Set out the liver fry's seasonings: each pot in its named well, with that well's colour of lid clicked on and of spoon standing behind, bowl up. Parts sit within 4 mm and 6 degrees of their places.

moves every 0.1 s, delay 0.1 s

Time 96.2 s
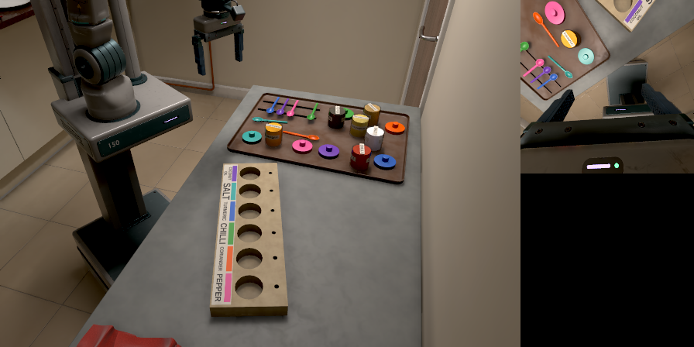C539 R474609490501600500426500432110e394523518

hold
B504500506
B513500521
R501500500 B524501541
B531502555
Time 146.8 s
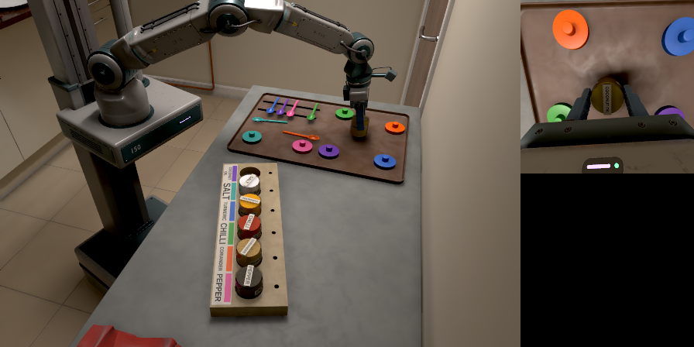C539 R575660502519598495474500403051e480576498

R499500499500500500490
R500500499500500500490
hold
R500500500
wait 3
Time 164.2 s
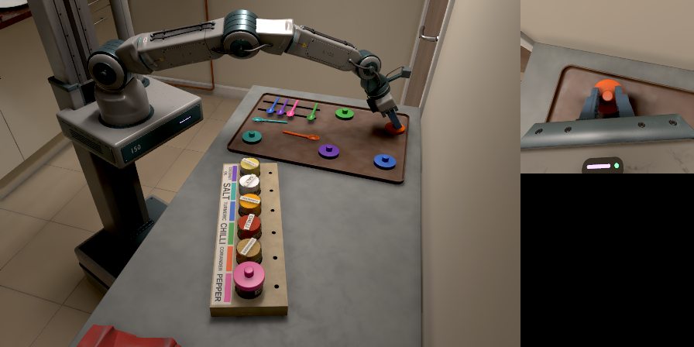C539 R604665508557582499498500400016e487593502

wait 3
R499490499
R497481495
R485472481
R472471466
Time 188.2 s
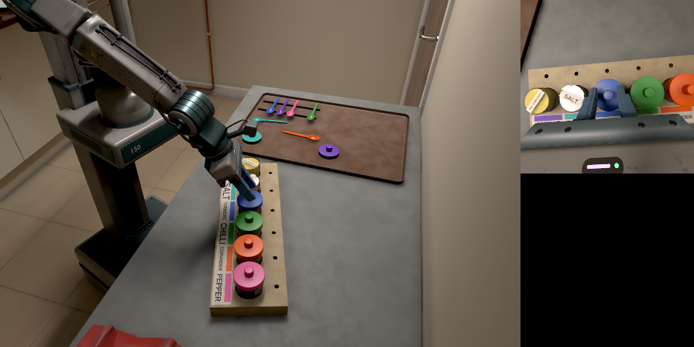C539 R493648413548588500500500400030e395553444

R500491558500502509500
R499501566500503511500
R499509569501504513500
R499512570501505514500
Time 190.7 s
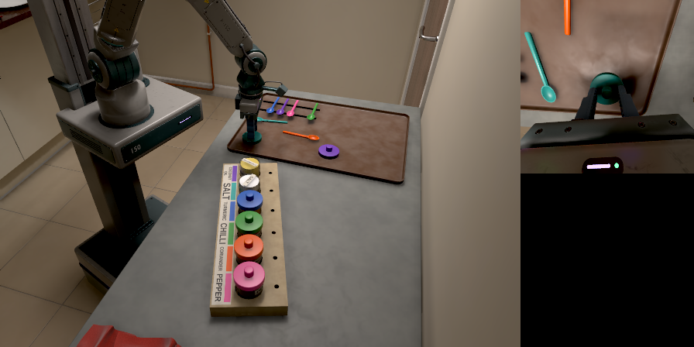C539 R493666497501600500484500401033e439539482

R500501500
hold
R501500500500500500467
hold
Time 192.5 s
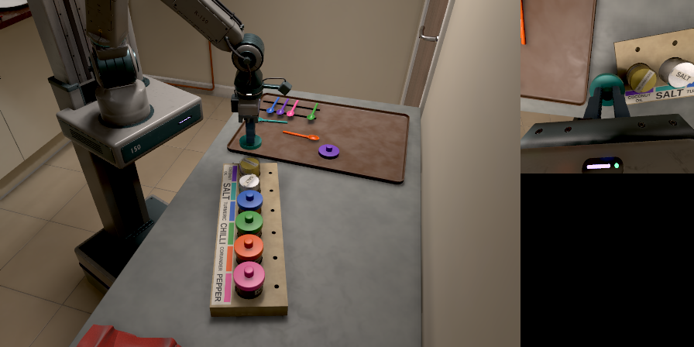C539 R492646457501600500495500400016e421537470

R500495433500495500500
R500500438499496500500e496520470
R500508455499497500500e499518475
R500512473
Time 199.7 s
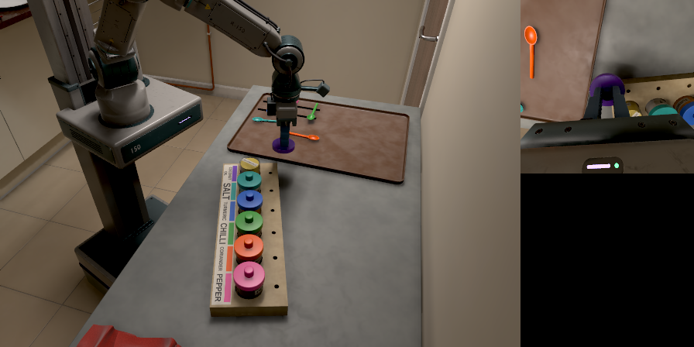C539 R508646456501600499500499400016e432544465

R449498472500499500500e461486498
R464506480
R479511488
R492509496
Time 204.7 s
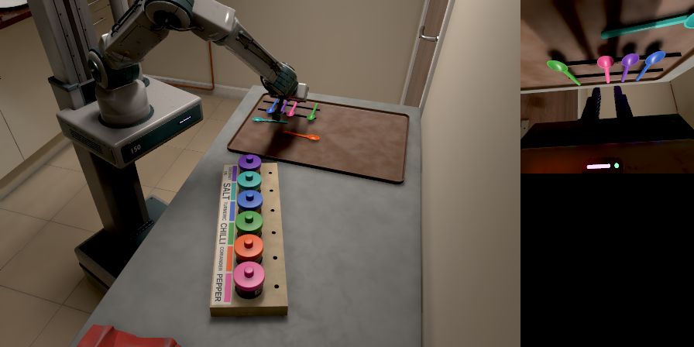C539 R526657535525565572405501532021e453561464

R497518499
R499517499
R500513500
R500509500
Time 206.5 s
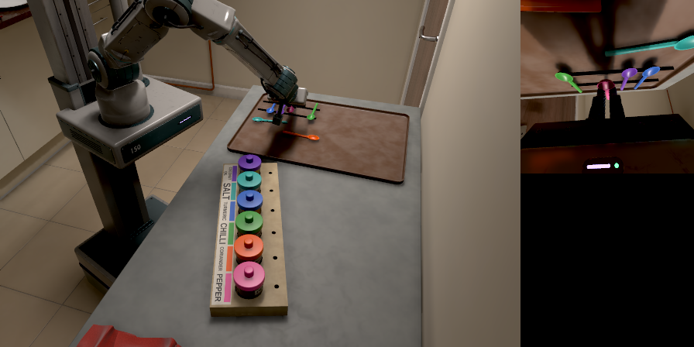C539 R524657525518573566403501525006e451556468

R492483432474483505500e491474530
R492488429470481503500e495480527
R492490428469479501500
R492491428469477499500
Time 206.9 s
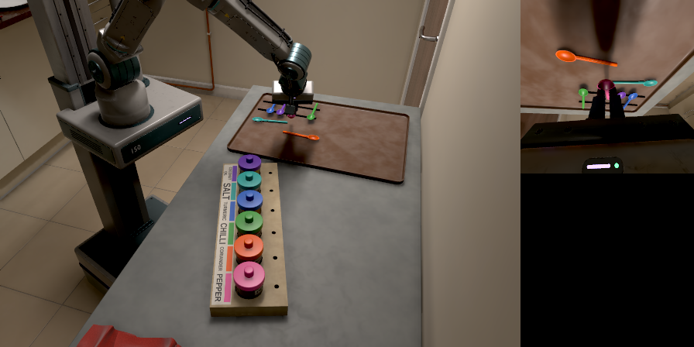C539 R521651498501593536400502499006e448546479

R492492428471476497500
R492492428477474496500
R492492428483473495500
R492492427490473496500
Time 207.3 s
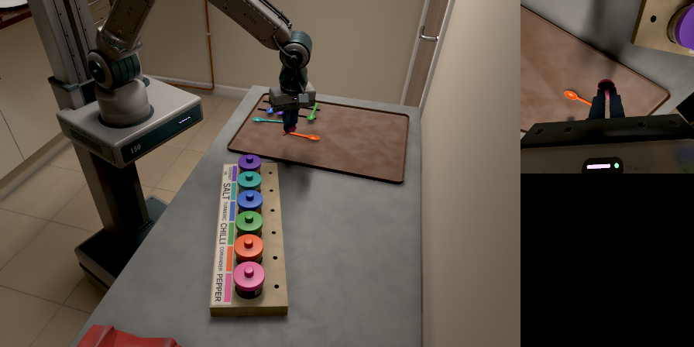C539 R518648469500600504407501464006e445543481

R492492429496473498500
R492492430499473500500e489513464
R492492430499473500500
R491492430497473497500
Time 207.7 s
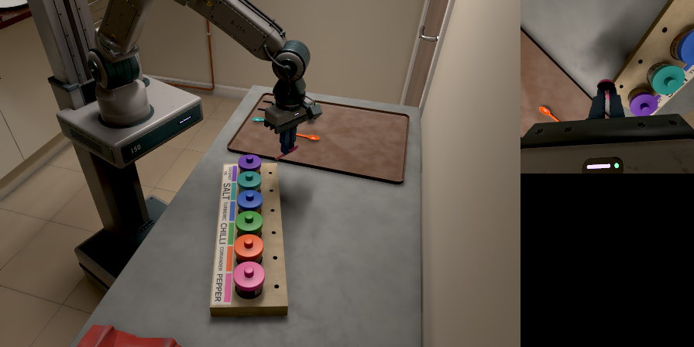C539 R515645444501600500424500435006e441545472

R492492430495473493500
R492492430492474488500
R492492430490475483500
R492491431490476478500
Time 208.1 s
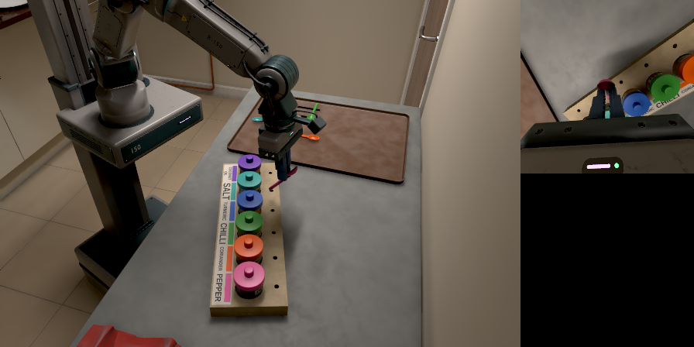C539 R511641411517598492456500410006e430550456

R493492431492477476500e451519458
R493493430494479475500e449533451
R493493430495481476500e452547449
R493493431496483478500e463558453
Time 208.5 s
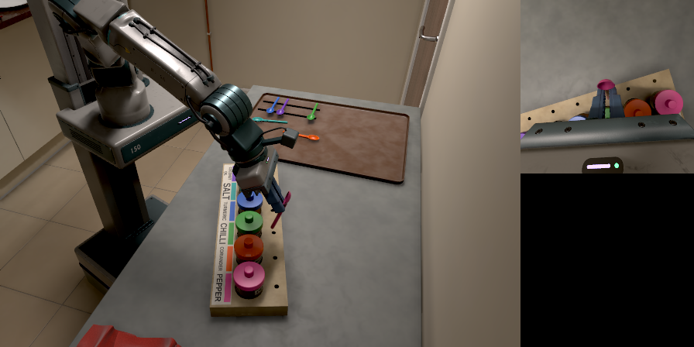C539 R507638383550587493485500401006e411562438

R493495435498486481500
R495501450499490487500
R497504469500495493500
R500503488
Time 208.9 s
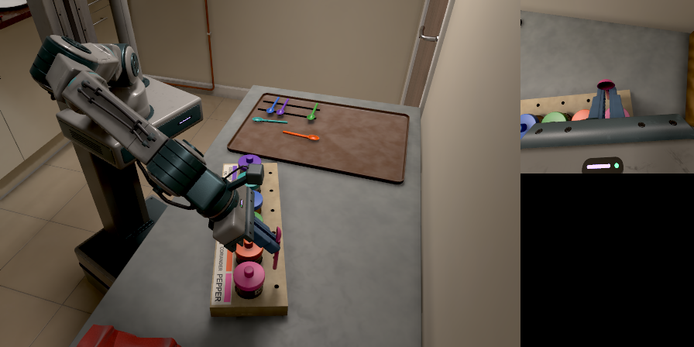C539 R504637362566575500500500400006e406583426

R501501497
hold
hold
R500500500
hold
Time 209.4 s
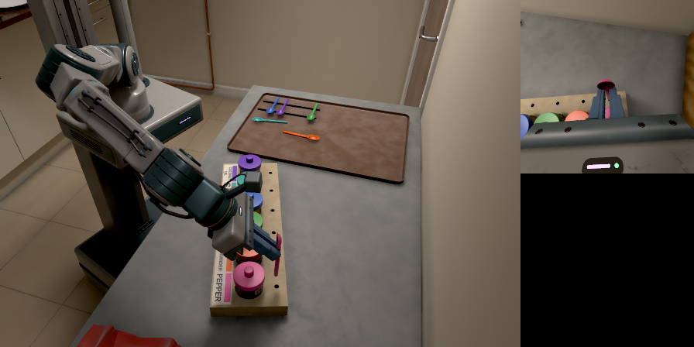C539 R504638361566575500500500400006e407584426

R500504500499500500500
R500511500
R499517500499500501500
R499518500
R500517501
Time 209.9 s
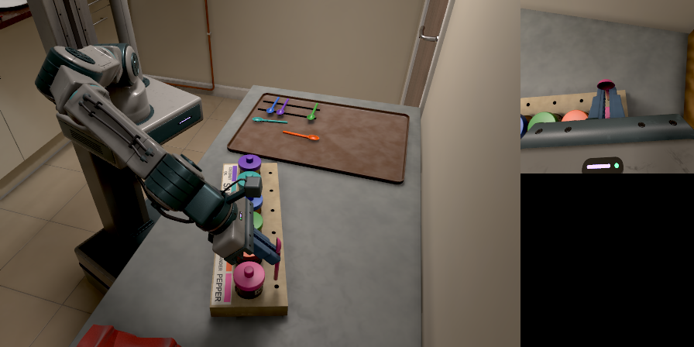C539 R504642361565576499500499400006e407586425

R500517501
R500516500
R499516500
R499519500
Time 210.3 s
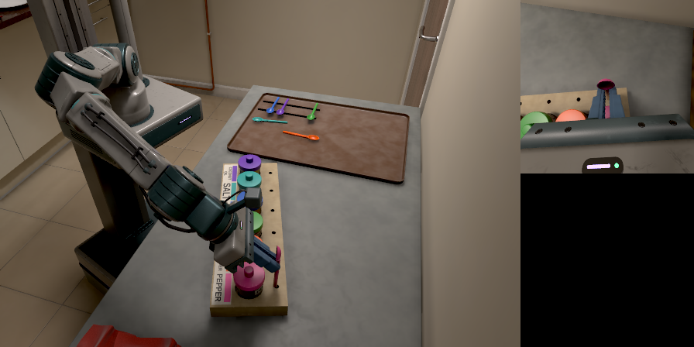C539 R504646361566575499500498400006e406588425

R499521500
hold
R500521500
hold
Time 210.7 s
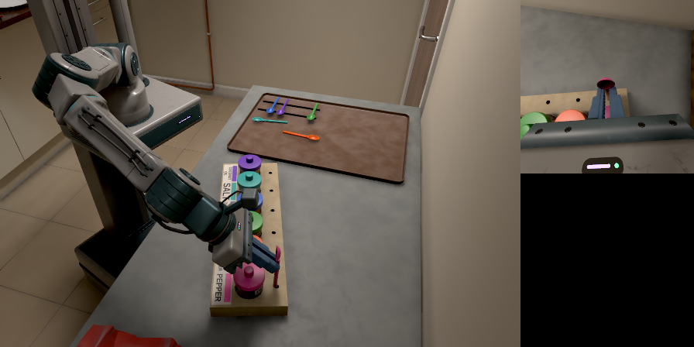C539 R504647361568573498500498400007e405588424

R499520500
hold
R499512500
R499499500
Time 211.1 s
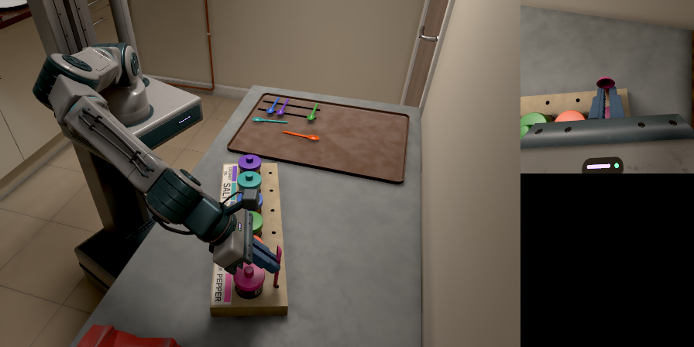C539 R504647361568573498500498400007e405589424

R499485499
R499470499
R500469501
hold
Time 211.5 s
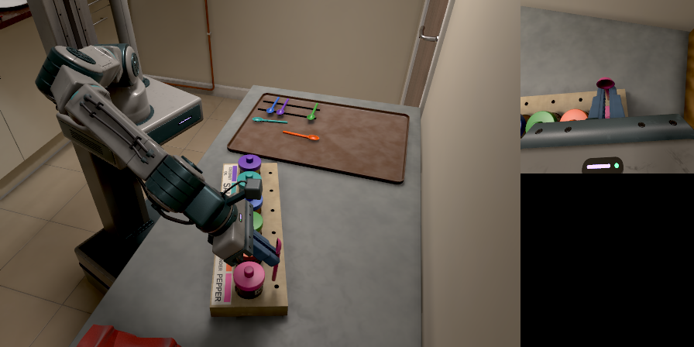C539 R504638361565576499500498400006e407583426

R500497500
hold
hold
hold
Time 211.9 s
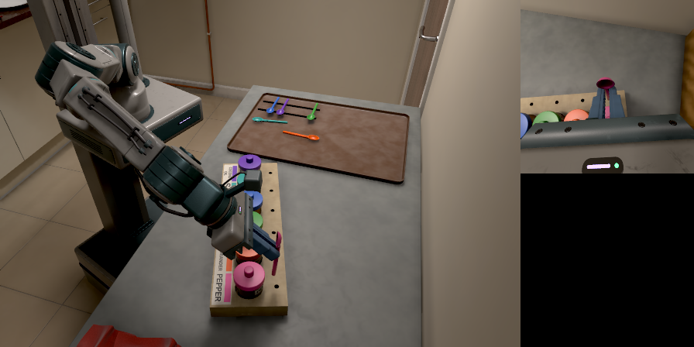C539 R504637361565576499500499400006e407583426

R500501500
hold
R500501501
hold
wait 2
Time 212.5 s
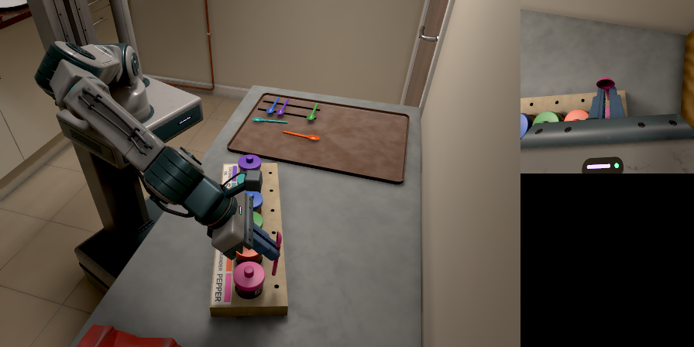C539 R504638361565576499500499400006e407583426

R500501500
R500504500
R500506500
R500506500501500499500
R500506500
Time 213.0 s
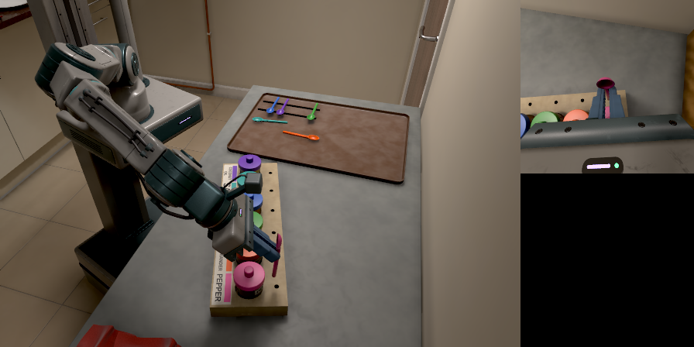C539 R504640361565576499500499400006e407584426

R500506500
R501506500
R501506500
R500506500
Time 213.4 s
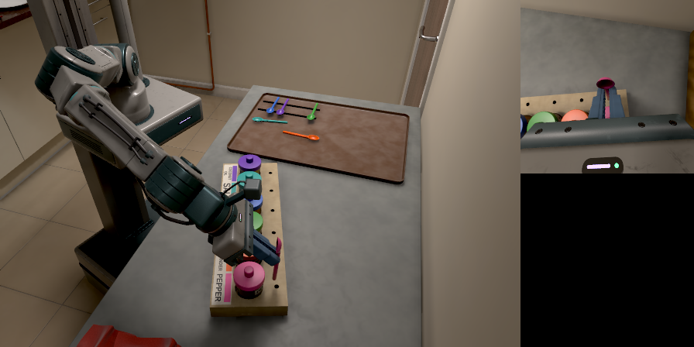C539 R504642361566575500500500400006e407585426

R500506500
R499506500
R500506500
R500506500
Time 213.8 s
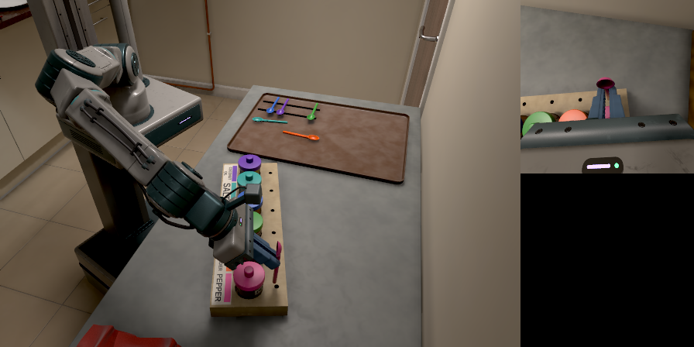C539 R504645361566575500500499400006e407586425

R500506500
R500506500
R500506500
R500506500
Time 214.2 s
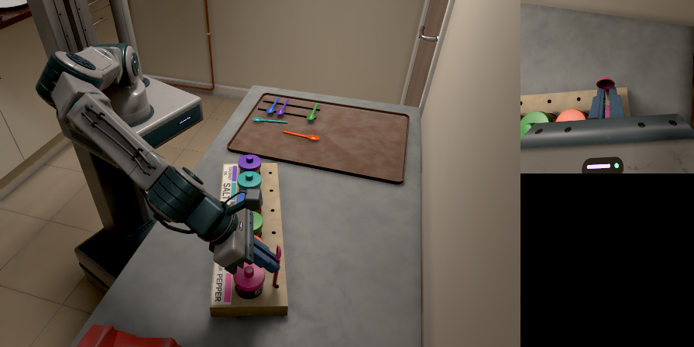C539 R504647361566575500500499400006e407588425

R500507500
R500509500
R500501500
hold
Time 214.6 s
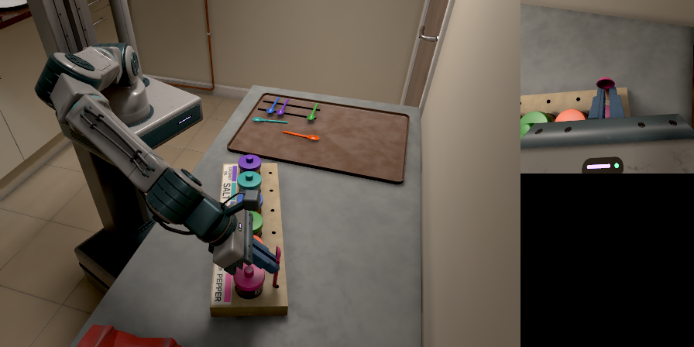C539 R504647361567574499500499400006e406588425

hold
hold
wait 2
R500491500
R500482500
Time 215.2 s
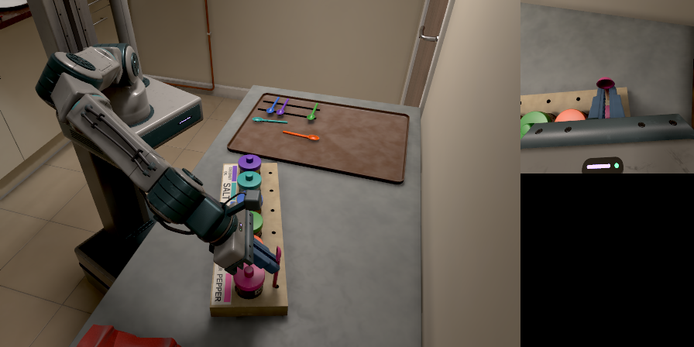C539 R504647361566575500500499400006e407587425

R501475500
R500478501
R500486500
R500494500
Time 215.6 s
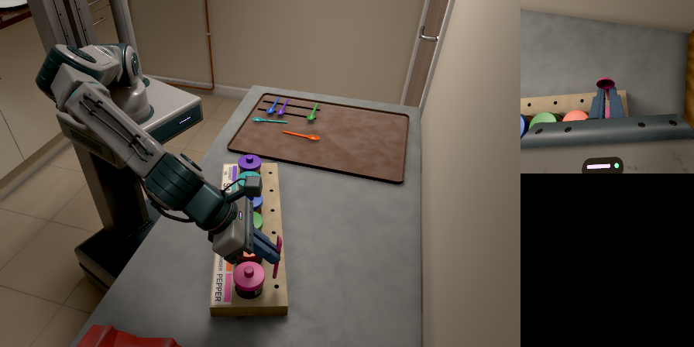C539 R504638361566575500500499400006e407583426

hold
hold
R500502500500500496500
R500504500500500492500
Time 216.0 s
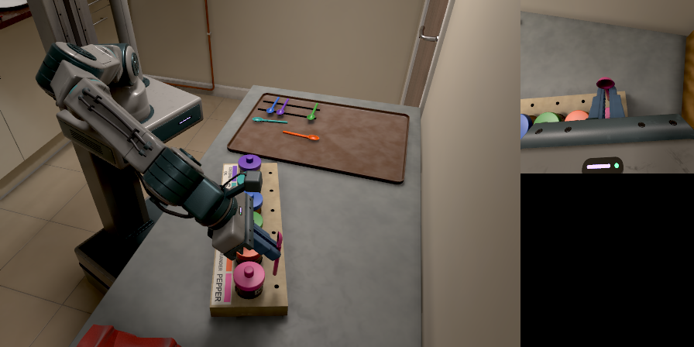C539 R504637361566575500500499400006e407584426

hold
R500500500500500497500
hold
hold
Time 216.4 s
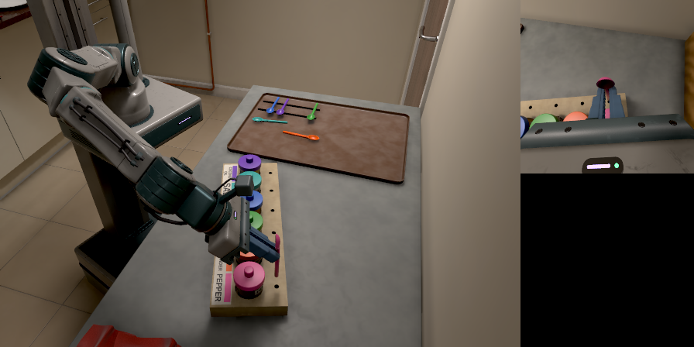C539 R504638361571570500500499400006e403585425

R500501500
R500503500
R500505501
R500506500
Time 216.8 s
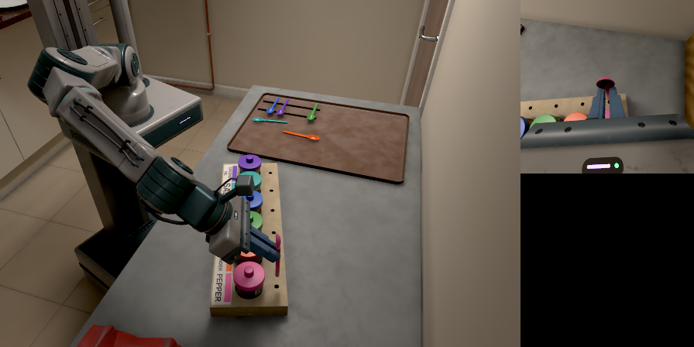C539 R504639361571570500500499400006e403585425

R500506500500500499500
R500506500
R500506501
R500506501
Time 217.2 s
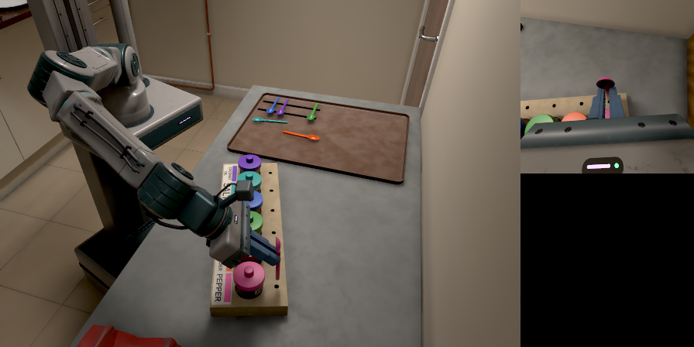C539 R504642361572569500500499400006e403587424

R500506500
R500506500
R500506500
R500506501
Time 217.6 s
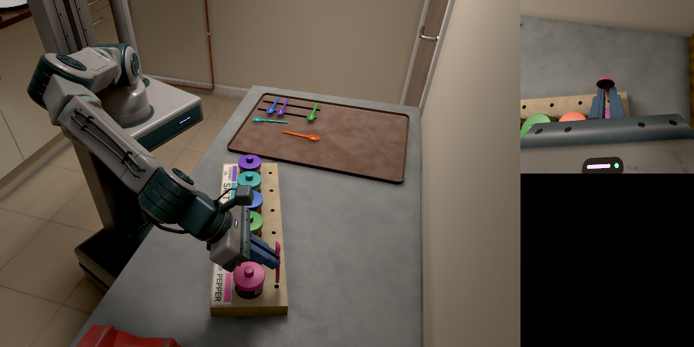C539 R504644361572569500500499400006e403588424

R500506500
R500506500
R500506500
R500506500
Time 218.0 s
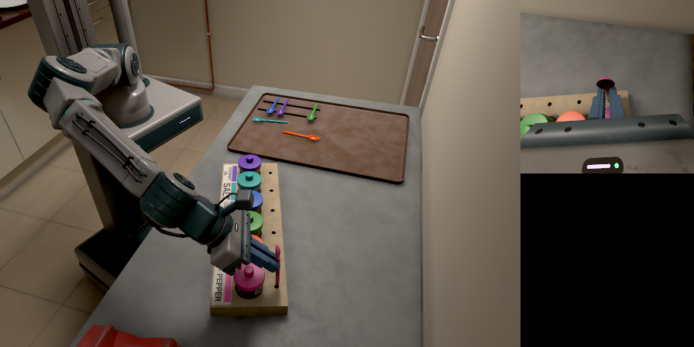C539 R504646361572569500500499400006e403589424

R499506500
R500507500
R500506500
R500505500
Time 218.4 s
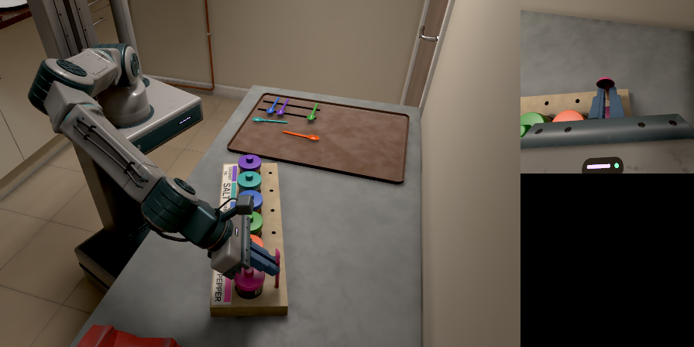C539 R504649361572569500500499400006e403591423

R500506500
R499506500
R499506500
R500505500
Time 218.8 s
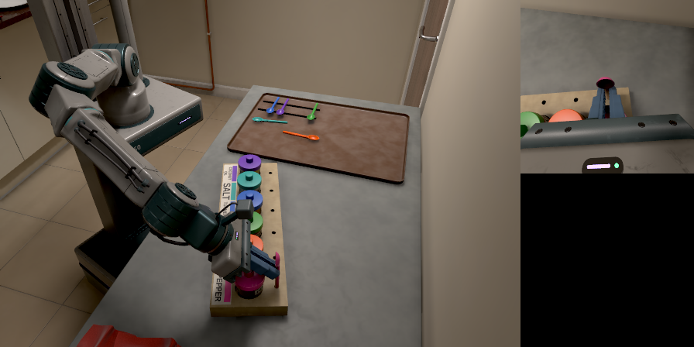C539 R504652361572569500500499400006e403592423

R500505500
hold
hold
R500500500
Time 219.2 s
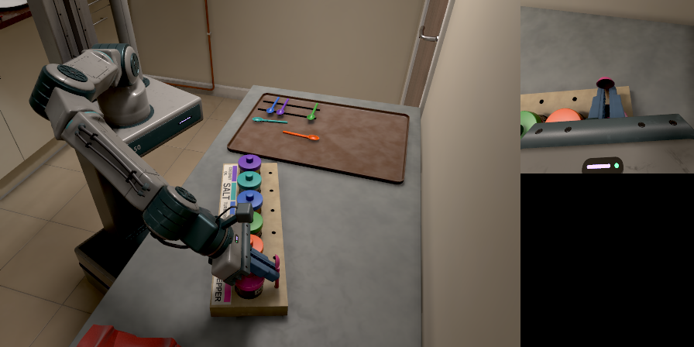C539 R504653361572569500500499400006e402593423

R500499500500500501514
hold
R500499500500500500500
hold
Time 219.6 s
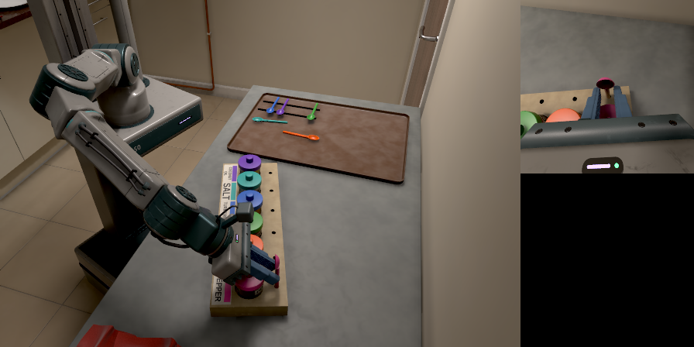C539 R504653361572570500500499400020e403592423

R499498500
R493492500
R487485503
R483479517500501503500
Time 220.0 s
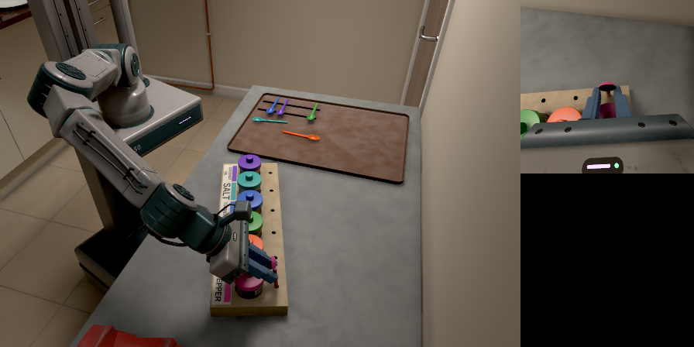C539 R502650361572569500500499400020e400590423

R486477536500502508500
R496484555501503513500
R505495565501504516500
R513503569501505519500
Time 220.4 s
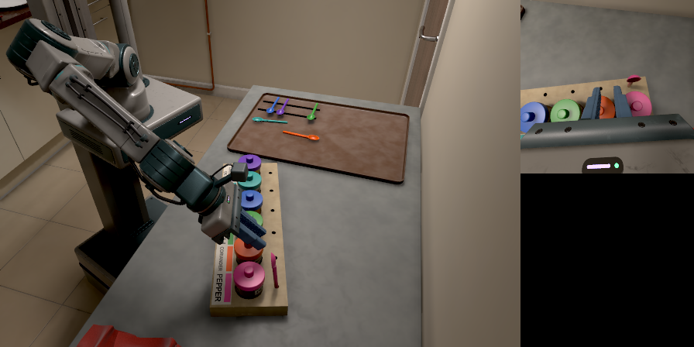C539 R500644381561579497496500400020e399568433

R515505569501506521500
R517506568502506523500e553462542
R517507567503507524500e554474540
R518507567504507525500
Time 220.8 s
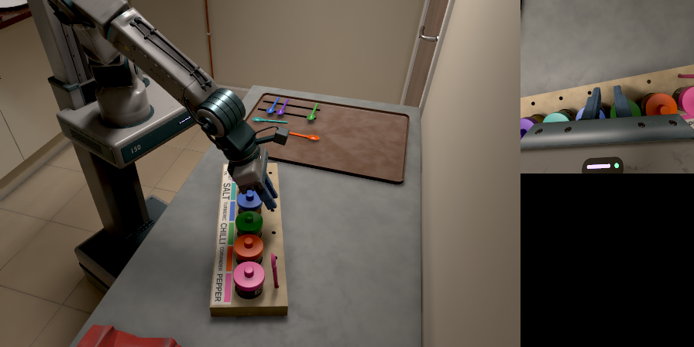C539 R507646409534594496487500401020e419551450

R518507569504507525500
R518507569504507526500
R518507568505508526500
R519507568506507525500
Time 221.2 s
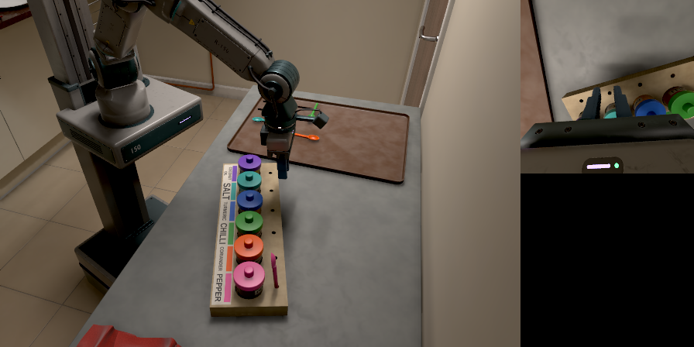C539 R514649436499600500477500403020e441551463

R519508568507507524500
R518508568507507523500
R518508568507506522500e547538518
R518508568507506521500
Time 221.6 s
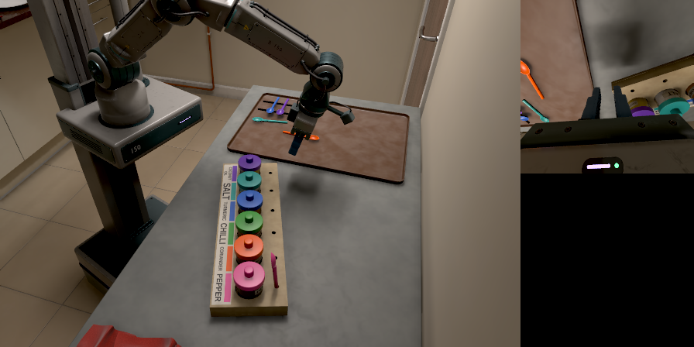C539 R522652464468594511467500405020e461564471

R517509567507506519500
R517510566506505516500
R516511562506503513500
R512511547504502508500
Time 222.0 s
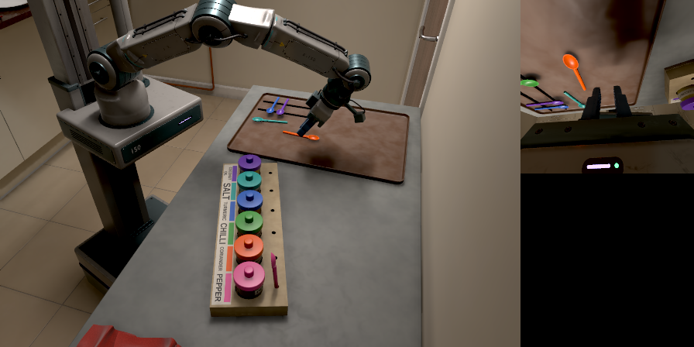C539 R529656491448582522461500408020e477580482

R507511529502502504500
R503506513501501501500
R501503504
hold
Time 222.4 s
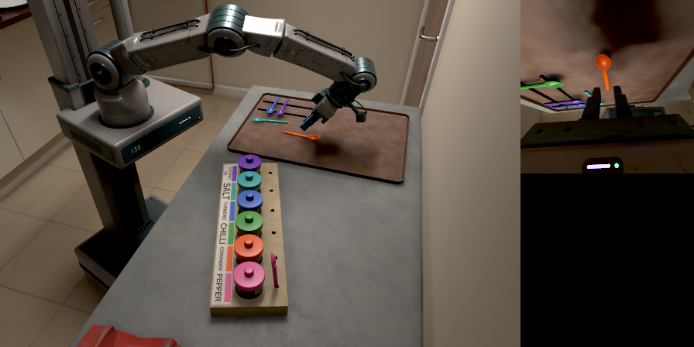C539 R531659499445580524460500408020e480585485

hold
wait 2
R500507500500499500500
R501514501500498500500
R501518501500498500500
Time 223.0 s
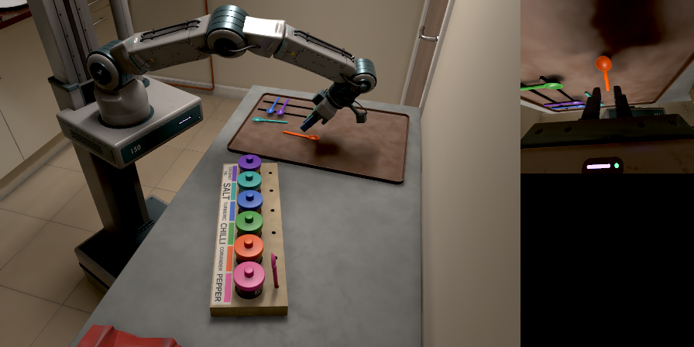C539 R531661499445580524461500408020e480585485

R501517500
R499513500
R500509500
hold
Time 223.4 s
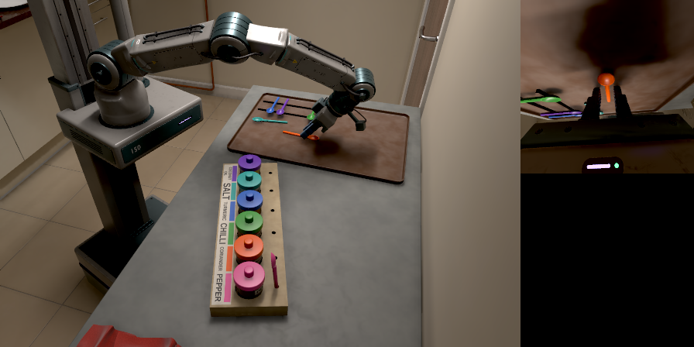C539 R531668499445580523462500408020e482589486

R500502500
hold
R499500500500500500480
R500500499
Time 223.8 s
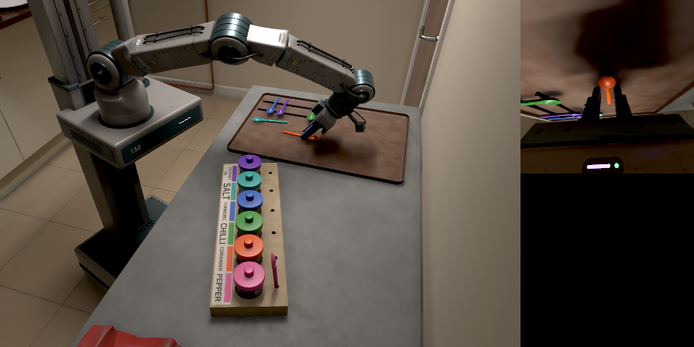C539 R531668499445580523462500408015e482590486

hold
R500500500
hold
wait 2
R499492498
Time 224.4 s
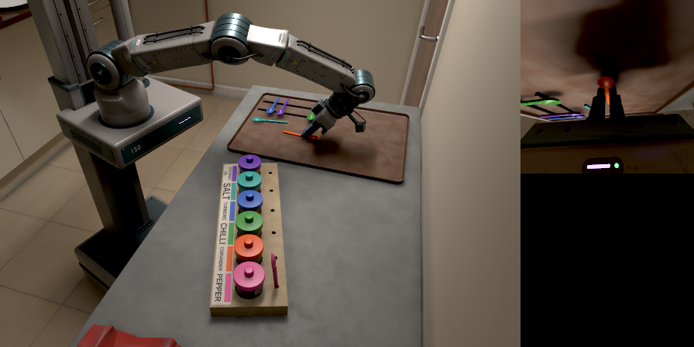C539 R532668499445580523462500408006e482590486

R499483494
R495473478500499500500
R492470461500497500500
R489472447500496500500
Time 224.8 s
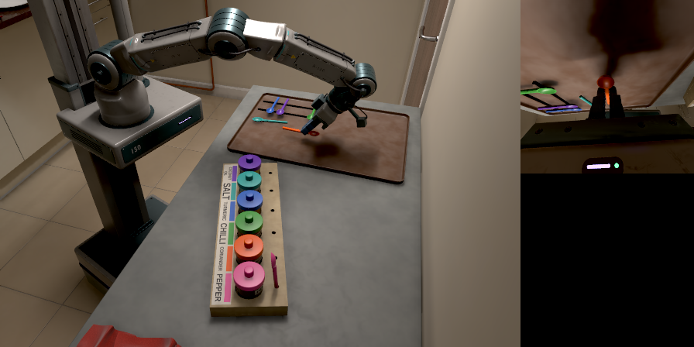C539 R530661494445580522463500407006e480586485

R487477441500495501500
R486481439500494501500e489499476
R486483438500494500500
R486485437500493499500
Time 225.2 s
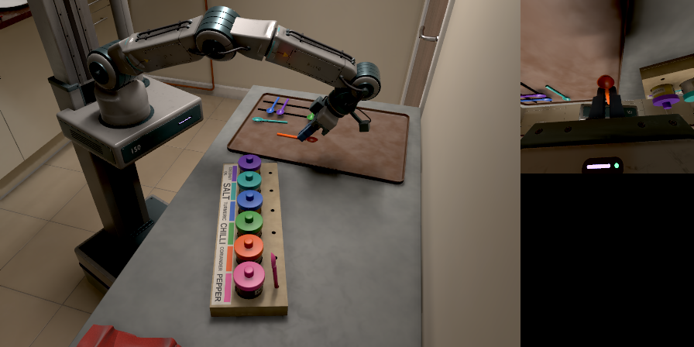C539 R525651470443580519470500405006e475583476

R486486437499493496500
R487486437496493487500
R486486437494493476500
R485485439493493467500
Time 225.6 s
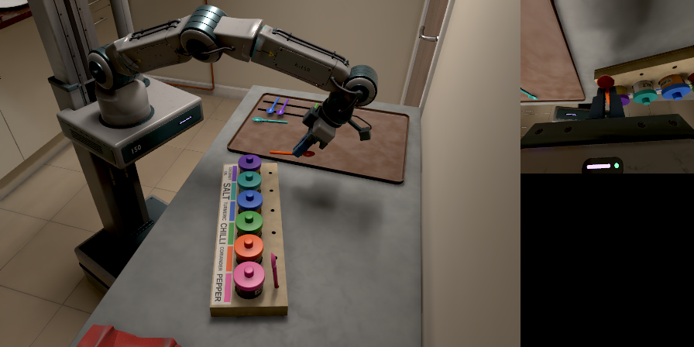C539 R519645441456589509480500402006e464574464

R486486442494493463500
R488487445495494461500
R489488447496495460500e426464479
R490488448496495460500e426478476
